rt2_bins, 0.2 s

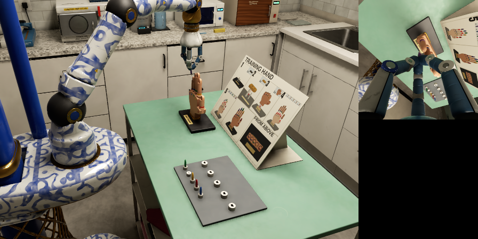R 549 256 238, 1 0 -100, 50 -87 0, 0, tips 0 -6 146, 7 4 146, -5 3 147. Base. Camera 133 -892 715, 26 82 -52, 95 -30 1

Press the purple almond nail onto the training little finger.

0 127 126 124 128 128 127 255 128 128 128 128 128 128 128 128 128 128 128 128
